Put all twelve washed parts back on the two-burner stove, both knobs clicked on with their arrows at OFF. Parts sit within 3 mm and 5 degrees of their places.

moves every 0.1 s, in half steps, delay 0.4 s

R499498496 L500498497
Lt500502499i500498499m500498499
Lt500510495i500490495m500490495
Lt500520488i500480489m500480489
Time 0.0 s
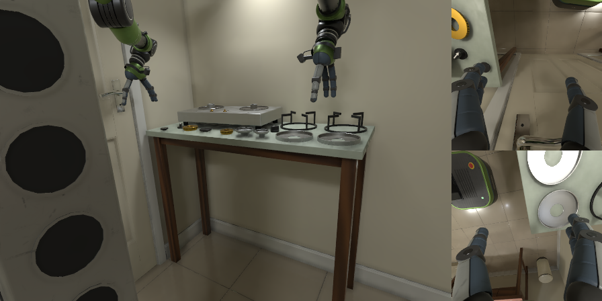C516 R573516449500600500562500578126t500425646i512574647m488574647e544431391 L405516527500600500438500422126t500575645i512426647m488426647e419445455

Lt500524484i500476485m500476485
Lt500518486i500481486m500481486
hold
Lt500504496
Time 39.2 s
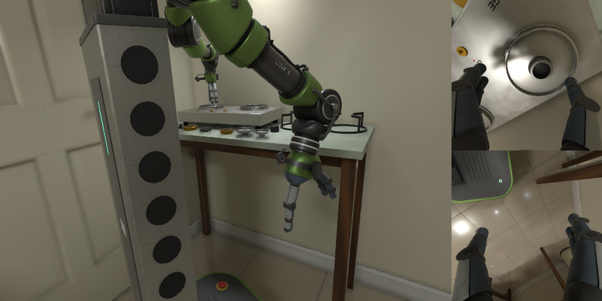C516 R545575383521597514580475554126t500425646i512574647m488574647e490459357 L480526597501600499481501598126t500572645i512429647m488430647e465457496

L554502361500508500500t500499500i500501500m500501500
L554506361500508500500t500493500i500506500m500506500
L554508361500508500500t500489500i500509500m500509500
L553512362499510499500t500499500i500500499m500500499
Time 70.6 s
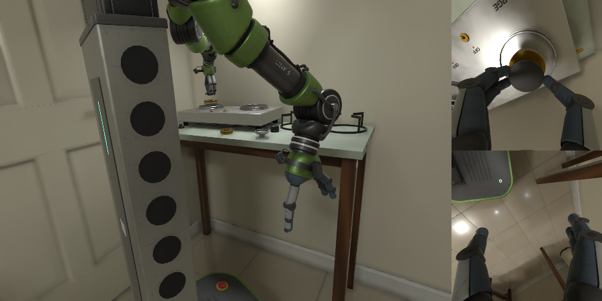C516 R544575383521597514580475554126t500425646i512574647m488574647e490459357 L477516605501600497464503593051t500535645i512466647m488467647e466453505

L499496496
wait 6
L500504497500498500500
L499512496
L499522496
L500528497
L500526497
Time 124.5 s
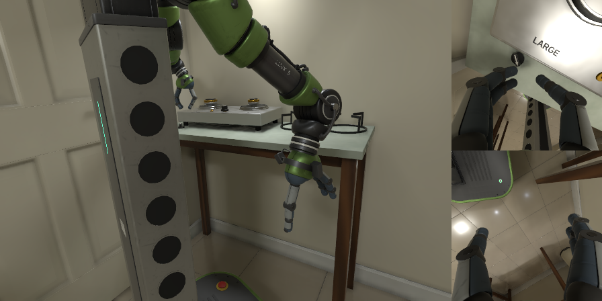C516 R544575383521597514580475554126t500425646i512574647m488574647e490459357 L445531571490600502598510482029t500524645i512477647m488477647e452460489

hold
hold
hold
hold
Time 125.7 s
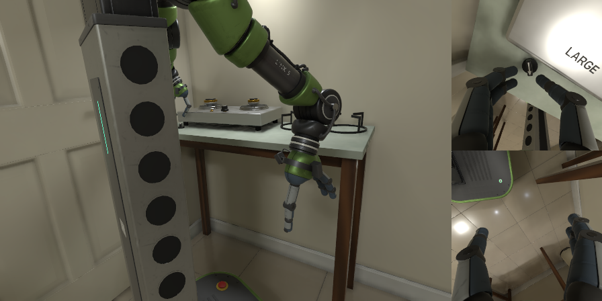C516 R544575383521597514580475554126t500425646i512574647m488574647e490459357 L438540573490599502599510486029t500524645i512477647m488477647e448458495

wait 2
L500514497
L499532496
L499550496499500499500
L499558496
L500552497
L500540497
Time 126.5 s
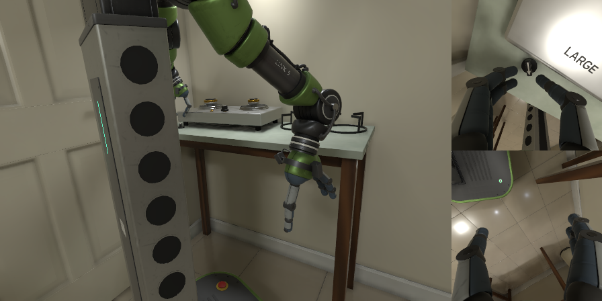C516 R544575383521597514580475554126t500425646i512574647m488574647e490459357 L438540573490599502599510486029t500524645i512477647m488477647e448458495

L500522497
hold
hold
hold
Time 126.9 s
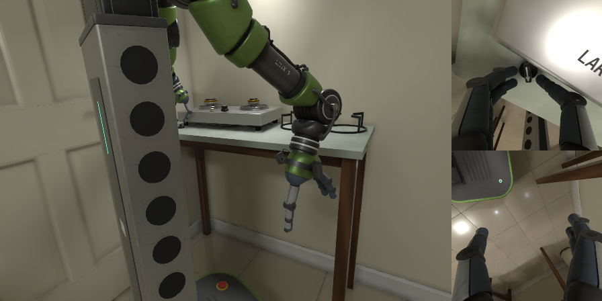C516 R544575383521597514580475554126t500425646i512574647m488574647e490459357 L438548573490600501599510486029t500524645i512477647m488477647e447456499

hold
Lt500496500i500505500m500506500
hold
Lt500495500i500505500m500506500
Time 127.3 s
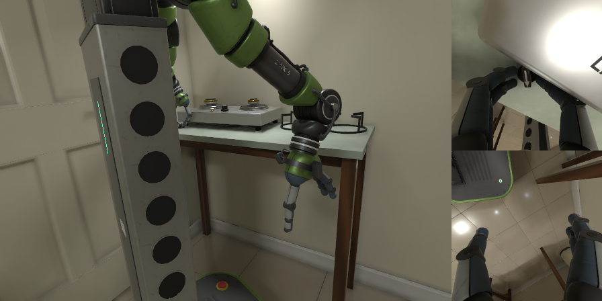C516 R544575383521597514580475554126t500425646i512574647m488574647e490459357 L438551573490600501599510486029t500524645i512477647m488477647e446455500

Lt500496500i500505500m500506500
Lt500496500i500505500m500506500
Lt500496500i500505500m500506500
Lt500496500i500505500m500506499
Lt500496500i500505500m500506500
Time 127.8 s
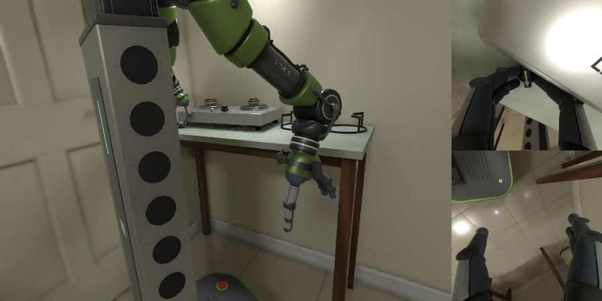C516 R544575383521597514580475554126t500425646i512574647m488574647e490459357 L438551573490600501599510486021t500520645i512481647m488483647e446455500

Lt500501500i500503500m500503500
Lt500492496i500506497m500506497
Lt500483492i500512494m500512493
Lt500477488i500516492m500517491
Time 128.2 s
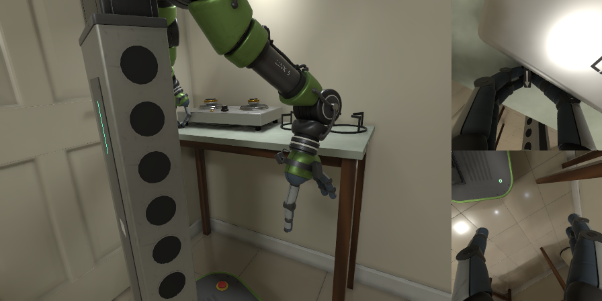C516 R544575383521597514580475554126t500425646i512574647m488574647e490459357 L438551573490600501599510486010t500516645i512486647m488489647e446455500

L499492499t500478489
L500484497501502501500t500479490
L500470497507514502500
L502456496513532505500t500480490
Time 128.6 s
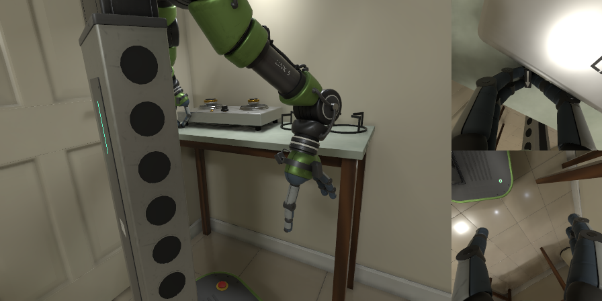C516 R544575383521597514580475554126t500425646i512574647m488574647e490459357 L438551573490600501599510486007t500514645i512489646m488491646e446455500

L506442495518552508500
L507434493522570512500
L510432493522582515500
L513434494519590518500
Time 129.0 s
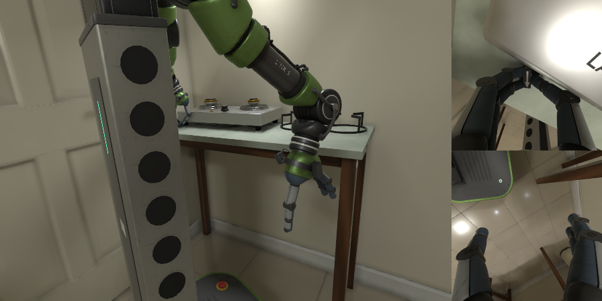C516 R544575383521597514580475554126t500425646i512574647m488574647e490459357 L438550573490599502598510485006t500513644i512489646m488491646e447456499

L516440494516594521500
L519444494516594523500
L522450494514594525500
L524452494513594526500
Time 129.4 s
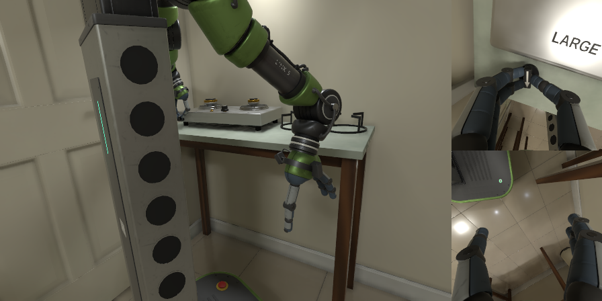C516 R544575383521597514580475554126t500425646i512574647m488574647e490459357 L438540573488598516588519456006t500513644i512489646m488491646e450459491

L529456493512594527500
L531462493507594529500
L536466495504594529500
L538470495499594528500
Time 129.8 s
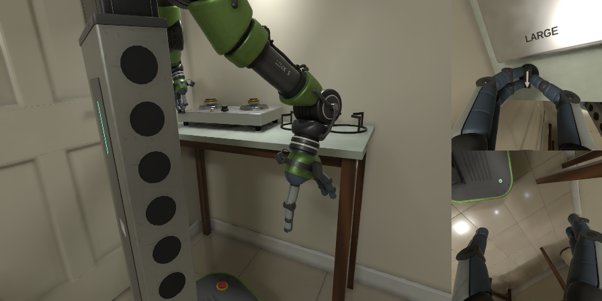C516 R544575383521597514580475554126t500425646i512574647m488574647e490459357 L441532573488594532553533422006t500513644i512489646m488491646e453461485

L540474496495594527500
L543478496490594528500
L544484498486594526500
L545488496485594525500
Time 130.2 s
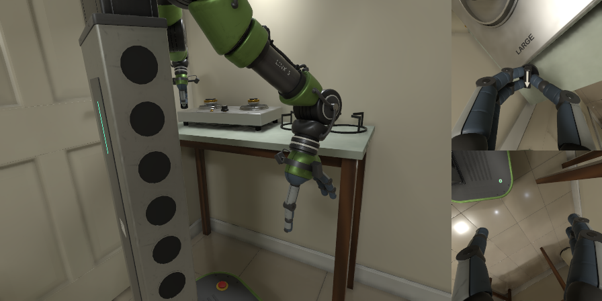C516 R544575383521597514580475554126t500425646i512574647m488574647e490459357 L446525572493591541504541409006t500513644i512489646m488491646e456462479

L547490498483594523500
L547494498483596523500
L548496497484596520500
L548498497484596520500
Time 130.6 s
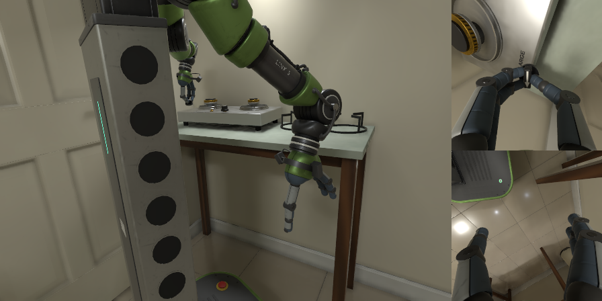C516 R544575383521597514580475554126t500425646i512574647m488574647e490459357 L452522572501592539454535419006t500513644i512489646m488491646e458463478

L551498497484596518500
L552500498485596516500
L555502498485596513500
L560502497484596512500
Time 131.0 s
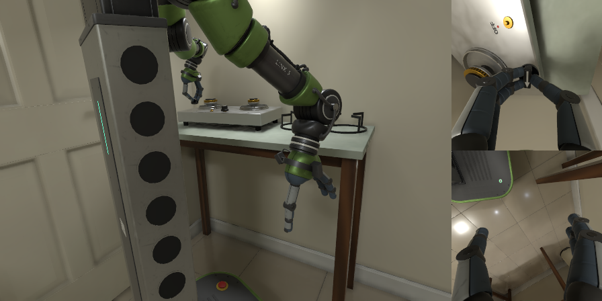C516 R545575383521597514580475554126t500425646i512574647m488574647e490459357 L460521572506596529416521450006t500513644i512489646m488491646e459463479

L562500497483592511500
L565498497483586508500
L560496497483572505500
L548496497484554504500
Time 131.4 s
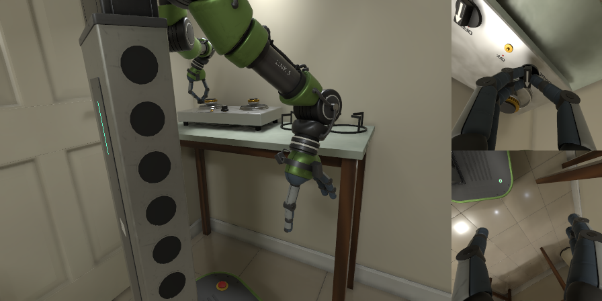C516 R545575383521597514580475554126t500425646i512574647m488574647e490459357 L468521571509598516401510498006t500513644i512489646m488491646e461462479

L534494496489536502500
hold
L509496498
hold
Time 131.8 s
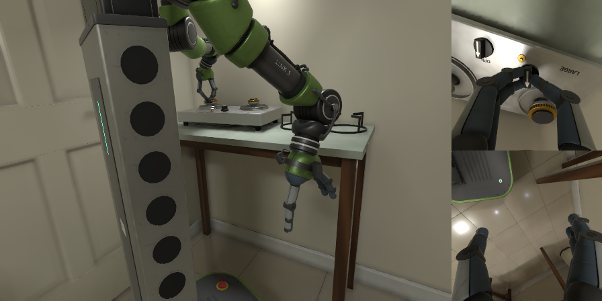C516 R545575383521597514580475554126t500425646i512574647m488574647e490459357 L478521571509600502410507542006t500513644i512489646m488491646e463462480

hold
hold
hold
hold
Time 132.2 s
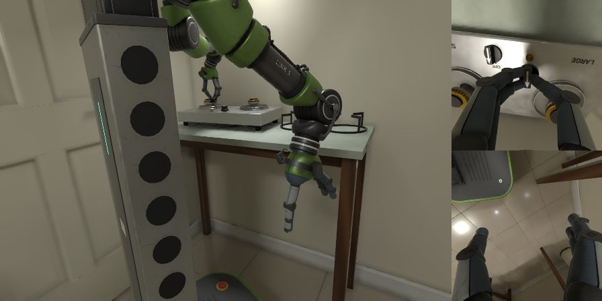C516 R545575383521597514580475554126t500425646i512574647m488574647e490459357 L482521571507600496417508555006t500513644i512489646m488491646e464462482

hold
L491506487497506497500
L484514474496512496500t500481491i500516492m500518491
L481524471496514496500
L484528477497512497500
L491530484
L496526493
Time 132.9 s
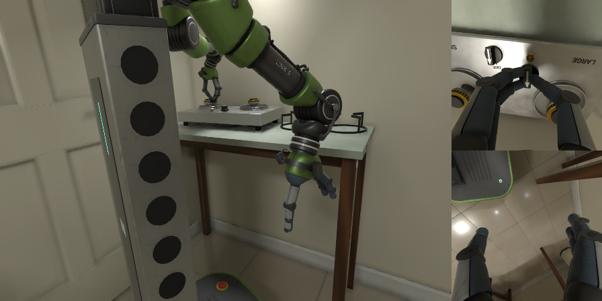C516 R545575383521597514580475554126t500425646i512574647m488574647e490459357 L482522570508600495418510557006t500513644i512489646m488491646e464462482

L499522496
L499518499
L499514499
L499512499
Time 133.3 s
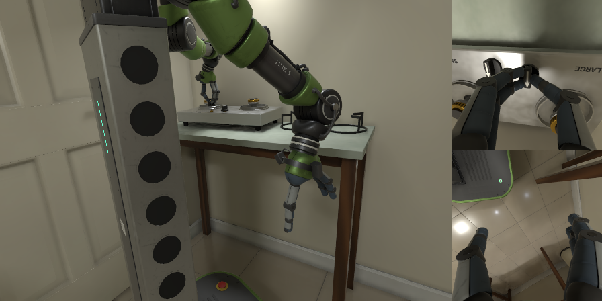C516 R544575383521597514580475554126t500425646i512574647m488574647e490459357 L480526567509599493422512561006t500513644i512489646m488491646e462463478

L499510499
L499508499
hold
L500502497
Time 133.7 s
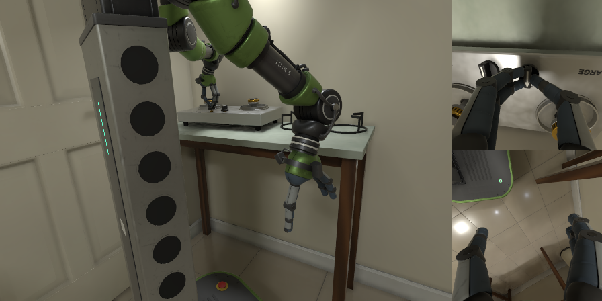C516 R545575383521597514580475554126t500425646i512574647m488574647e490459357 L480529567509599492422512561006t500513644i512489646m488491646e462463478

hold
hold
L499508499
L499516499
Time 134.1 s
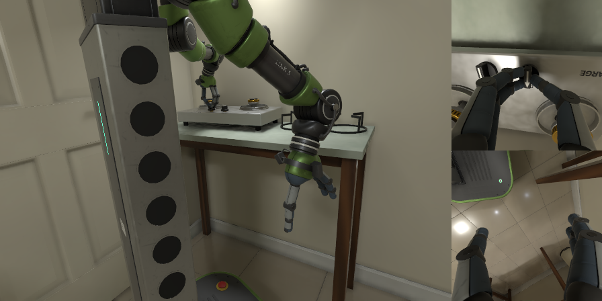C516 R545575383521597514580475554126t500425646i512574647m488574647e490459357 L480530567509599492422512561006t500513644i512489646m488491646e462463478

L499524499
L500532497
L500538497
L500544497499500499500t500480491i500516494m500517493
hold
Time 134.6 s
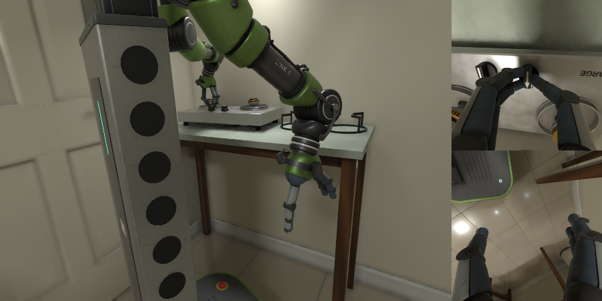C516 R545575383521597514580475554126t500425646i512574647m488574647e490459357 L480531567509599493422512561006t500513644i512489646m488491646e462462478

hold
L502530496
L502518496
L502510496
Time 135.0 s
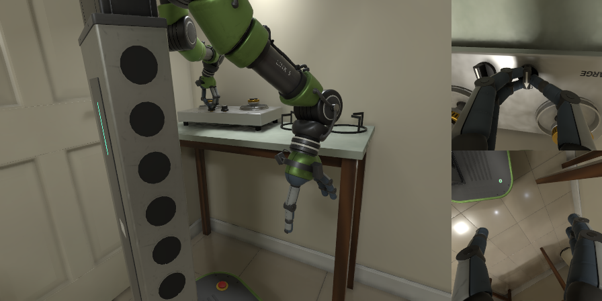C516 R544576382521597514580475554126t500425646i512574647m488574647e491458357 L480531567509599494422511562005t500512643i512488645m488490646e462462479

L502504496
L502502496
hold
hold
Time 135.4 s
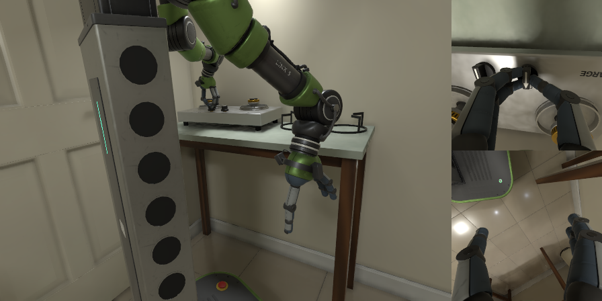C516 R544576382521597514580475554126t500425646i512574647m488574647e491459357 L480531567510599494422511562005t500511642i512488646m488490646e462462479

hold
L502500496
L502498496
L500496497
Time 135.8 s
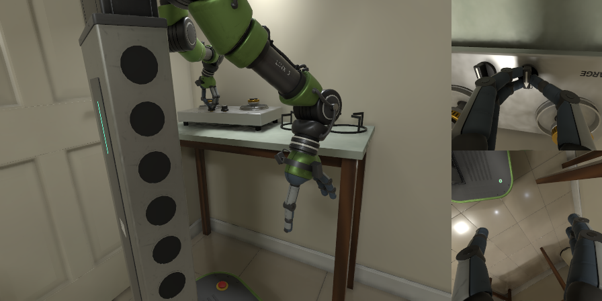C516 R544575383521597514580475554126t500425646i512574647m488574647e490459357 L480531567510599493422512561006t500512643i512488646m488490646e462463478

L500496497
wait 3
L500496497t500490495i500509496m500509496
L502492496t500499500i500501500m500501500
L502476496t500501500i500498500m500498500
L510456493500502500500t500502500i500497500m500497500
L536440480500504500500t500502499i500496499m500496499
L569434466500508500500t500508500i500491500m500489500
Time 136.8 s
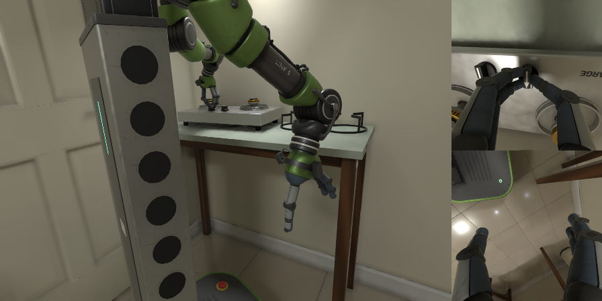C516 R544575383521597514580475554126t500425646i512574647m488574647e490459357 L480531567510599493422512561006t500513644i512488646m488490647e462463478

L597436452500512500500t500508501m500489500
L617440444500514500500i500494500m500492500
L626444439500516500500i500497500
L632448437500518500500t500501501
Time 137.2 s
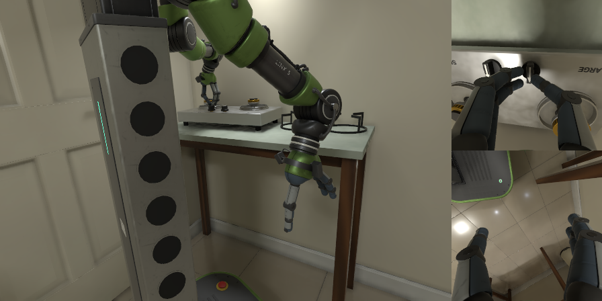C516 R544575383521597514580475554126t500425646i512574647m488574647e490459357 L481526566510599493422512562012t500515644i512486646m488488647e462463477

L633452438499520499500
L634454437497522500500
L634456437499524499500
L634456437499524499500
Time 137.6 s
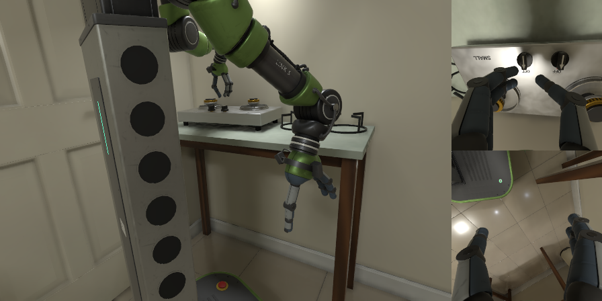C516 R545575383521597514580475554126t500425646i512574647m488574647e490459357 L498516558509599493427511567028t500523645i512478646m488478647e464463475

L633458435499526499500
L634458437499526499500
L636458435499526499500
L636460435499526499500
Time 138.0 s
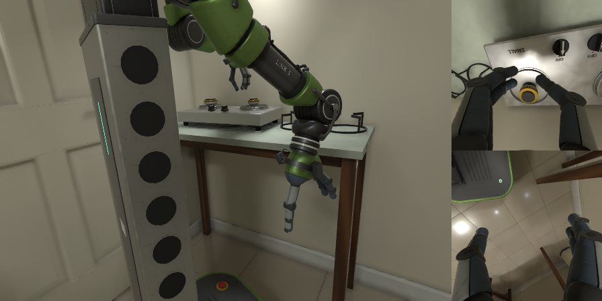C516 R545575383521597514580475554126t500425646i512574647m488574647e490459357 L519509549507599491435511575029t500524646i512477646m488477647e469462476

L636460435499526499500
L635462434499526499500
L635462434499526499500
L636462435499524499500
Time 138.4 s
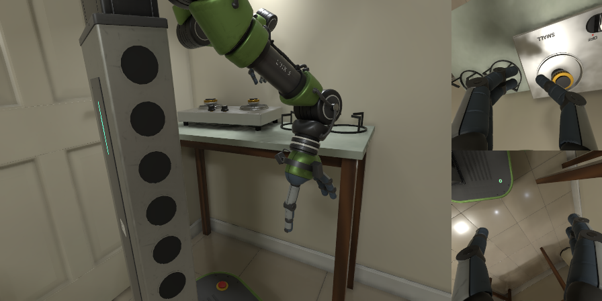C516 R545575383521597514580475554126t500425646i512574647m488574647e490459357 L540503540506599490446511583029t500524646i512477646m488477647e478460479

L636464435499522499500
L636466435499522499500
L636466435499520499500
L634468437499518499500
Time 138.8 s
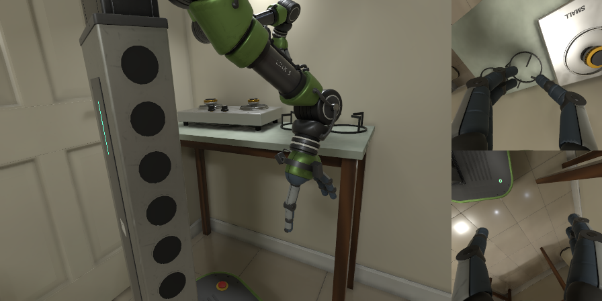C516 R545575383521597514580475554126t500425646i512574647m488574647e490459357 L561497530505599489458512590029t500524646i512477646m488477647e491456480

L626470439499516499500
L613474446499512499500
L588480457499510499500
L564484469
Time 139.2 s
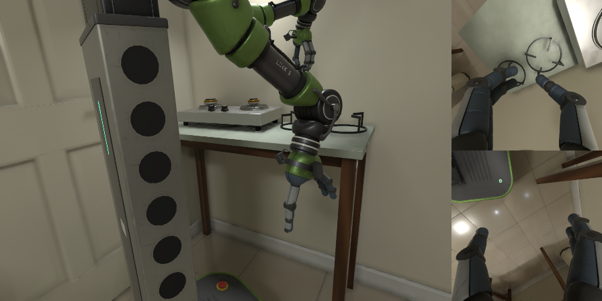C516 R545575383521597514580475554126t500425646i512574647m488574647e490459357 L582492520503599488469513594029t500524646i512477646m488477647e506448480

L536490480
hold
hold
hold
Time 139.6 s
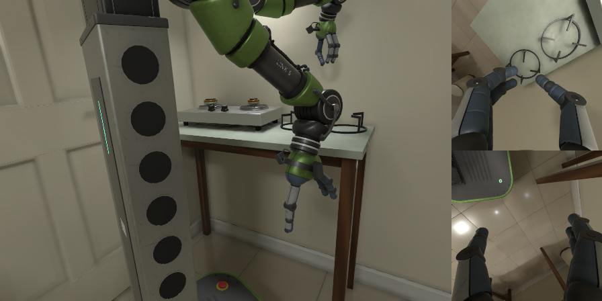C516 R545576383520597514580475554126t500425646i512574647m488574647e490459357 L601488511502599487476513596029t500524646i512477646m488477647e520437479

hold
hold
hold
L496498501
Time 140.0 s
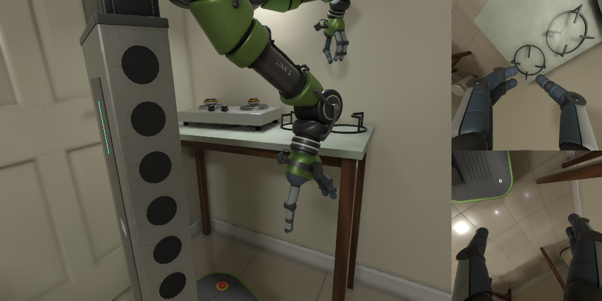C516 R545576383521597514580475554126t500425646i512574647m488574647e490459357 L606487509503599487477513596029t500524646i512477646m488477647e524434479

L494500503
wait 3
L497498500
hold
hold
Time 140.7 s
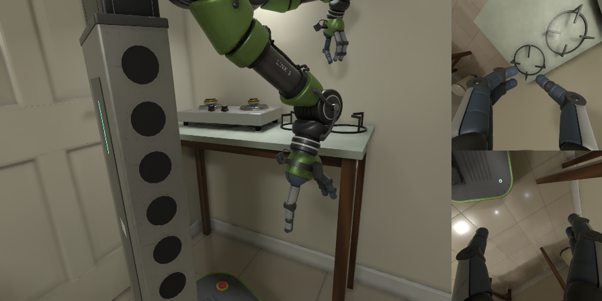C516 R545576383521597514580475554126t500425646i512574647m488574647e490459357 L606487509503599487477514596029t500524646i512477646m488477647e524434479

R497502500 L497500500
R497510500e501512501 L497508500e500510500
R497524500e501526501 L497522500e500524500
R500540500e500542500 L497540500e500542500
R500554500e501554501 L497554500e500552500
R500566500e507562505 L497566500e500558500
R497568500e508562503 L499568499e500560500
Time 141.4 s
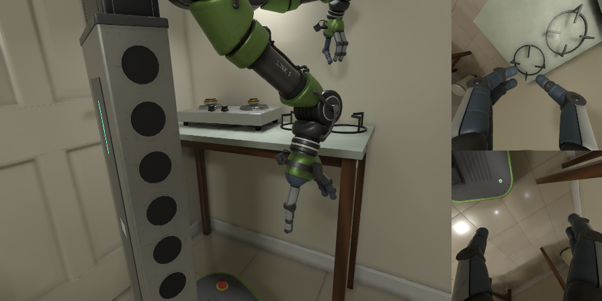C516 R545576383521597514580475554126t500425646i512574647m488574647e490459357 L606488509503599487477514596029t500524646i512477646m488477647e524434479

R497566500e506562503 L499564499e500558500
R497564500e504560502 L497562500e500558500
R500558500e501560501 L497558500e500558500
R500556500e500560500 L497558500e500558500
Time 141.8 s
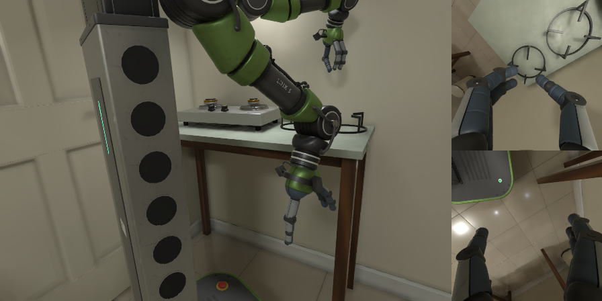C516 R545585383520597514580475554126t500425646i512574647m488574647e491466357 L606497509503599487477514596029t500524646i512477646m488477647e524441479

R500560500e501560501 L497560500e500560500
R497560500e501560501 L497558500e500560500
R497558500e501560501 L497558500e500558500
R499558499e501558501 L497558500e500558500
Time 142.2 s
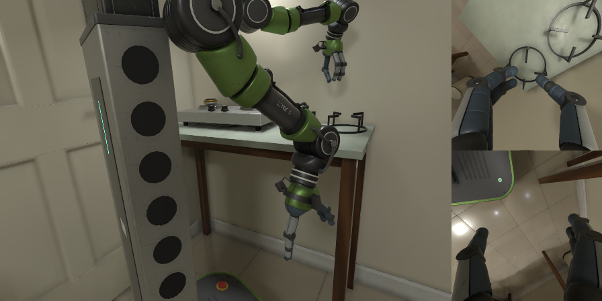C516 R545595383520597514580475554126t500425646i512574647m488574647e491476357 L606507509503599487477514596029t500524646i512477646m488477647e524451479

R499556499e501558501 L497556500e500558500
R499558499e501558501 L497556500e500558500
R499556501e500558500 L497554500e501558501
R499552501e497558497 L497550500e501558501
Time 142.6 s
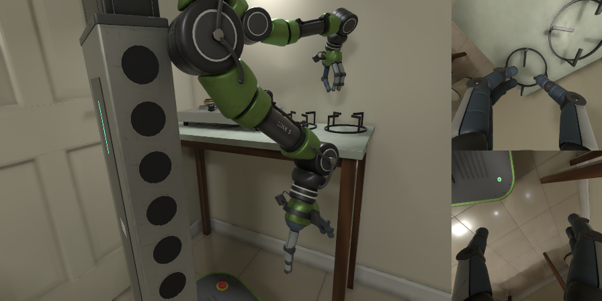C516 R545604383520597514580475554126t500425646i512574647m488574647e491485357 L606516509503599487477514596029t500524646i512477646m488477647e524460479

R499542501e493554495 L499542499e501556501
R499530499e493540495 L500528500e501540501
hold
hold
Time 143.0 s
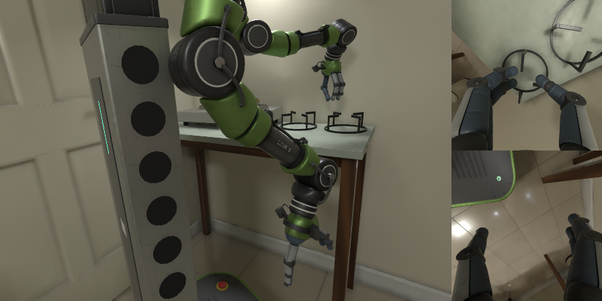C516 R545613383521597514580475554126t500425646i512574647m488574647e491494357 L606525509503599487477514596029t500524646i512477646m488477647e524469479

L497502500
R499500501
hold
hold
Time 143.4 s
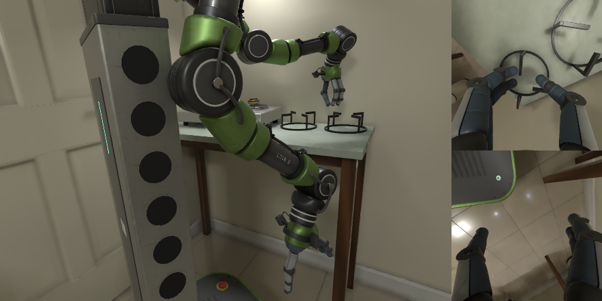C516 R545618383520597514580475554126t500425646i512574647m488574647e490501357 L606529509503599487477514596029t500524646i512477646m488477647e524476479

hold
hold
hold
hold
L505512487t500497500i500502500m500502500
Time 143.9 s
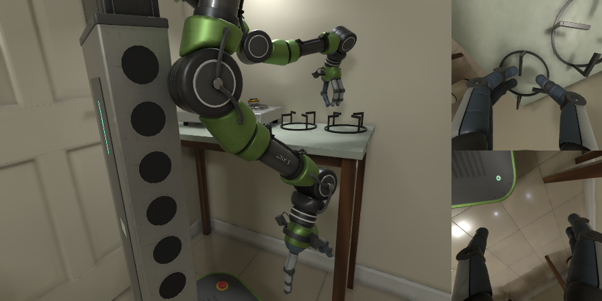C516 R545618383520597514580475554126t500425646i512574647m488574647e490501357 L606530509503599487477514596029t500524646i512477646m488477647e524476479

L511526476501502499500t500490497i500507498m500507498
L514546471t500496499i500503499m500503499
L513558472t500489497i500508498m500509498
L507556480499502499500t500503501i500499501m500499501
L503544489
L500526497
Lt500503501
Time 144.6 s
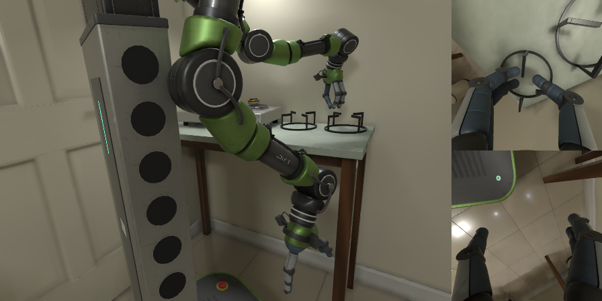C516 R545618383521597514580475554126t500425646i512574647m488574647e490501357 L607533507503599487478513597019t500517644i512482645m488481645e525476478

hold
hold
hold
Lt500496500i500504500m500504500
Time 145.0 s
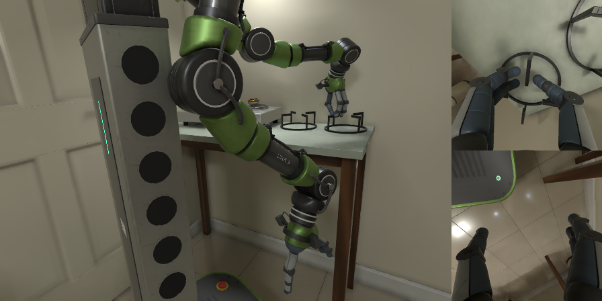C516 R545618383520597514580475554126t500425646i512574647m488574647e490501357 L608541504503599487479514597021t500519645i512481646m488481646e526475477

hold
Lt500495500i500504500m500504500
Lt500495500i500504500m500504500
Lt500495500i500504500m500504500
Lt500495500i500504500m500504500
Lt500495500i500504500m500505500
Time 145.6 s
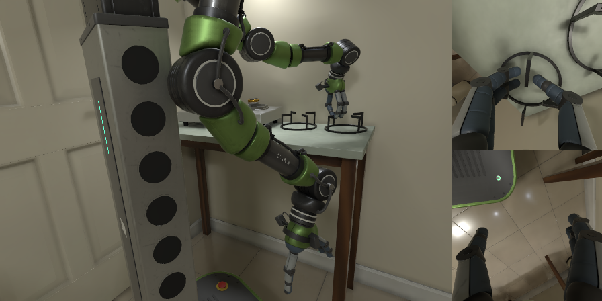C516 R545618383520597514580475554126t500425646i512574647m488574647e490501357 L609541504503599486479514597017t500518645i512483646m488483646e526475477

Lt500500501i500504500m500505500
Lt500501500i500504500m500505500
Lt500493497i500504498m500504498
Lt500478488i500514493m500514493
